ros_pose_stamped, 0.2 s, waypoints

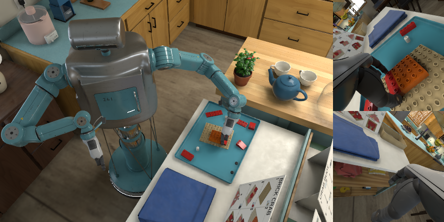R 351 -123 983, 0 0 -100, 99 16 0, 54, tips 15 0 124, 16 95 125, 6 43 74. L 286 509 851, 0 -1 -100, -84 55 0, 38, tips 15 -12 124, 15 -85 125, 6 -45 63. Base. Camera 1050 115 2130, -62 8 -78, 19 98 -6
right_pose: {position: {x: 0.3514, y: -0.1232, z: 0.9826}, orientation: {x: 0.649, y: 0.761, z: 0.002, w: 0.000}}
right_gripper: {position: 0.0543}
right_thumb: {thumb_x: 0.0153, thumb_y: -0.0003, thumb_z: 0.1241}
right_index: {index_x: 0.0156, index_y: 0.0945, index_z: 0.1250}
right_middle: {middle_x: 0.0062, middle_y: 0.0434, middle_z: 0.0744}
left_pose: {position: {x: 0.2858, y: 0.5088, z: 0.8515}, orientation: {x: 0.475, y: -0.880, z: 0.004, w: 0.004}}
left_gripper: {position: 0.0379}
left_thumb: {thumb_x: 0.0147, thumb_y: -0.0120, thumb_z: 0.1242}
left_index: {index_x: 0.0148, index_y: -0.0850, index_z: 0.1253}
left_middle: {middle_x: 0.0063, middle_y: -0.0447, middle_z: 0.0628}
base: {forward: 0.0000, left: 0.0000, turn_left: 0.000}

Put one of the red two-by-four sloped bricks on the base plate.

right_pose: {position: {x: 0.3520, y: -0.1221, z: 0.9829}, orientation: {x: 0.649, y: 0.761, z: 0.002, w: 0.000}}
right_gripper: {position: 0.0550}
right_thumb: {thumb_x: 0.0153, thumb_y: -0.0005, thumb_z: 0.1240}
right_index: {index_x: 0.0156, index_y: 0.0950, index_z: 0.1250}
right_middle: {middle_x: 0.0062, middle_y: 0.0434, middle_z: 0.0742}
left_pose: {position: {x: 0.2853, y: 0.5090, z: 0.8504}, orientation: {x: 0.475, y: -0.880, z: 0.004, w: 0.007}}
left_gripper: {position: 0.0392}
left_thumb: {thumb_x: 0.0147, thumb_y: -0.0104, thumb_z: 0.1241}
left_index: {index_x: 0.0148, index_y: -0.0860, index_z: 0.1252}
left_middle: {middle_x: 0.0063, middle_y: -0.0448, middle_z: 0.0627}
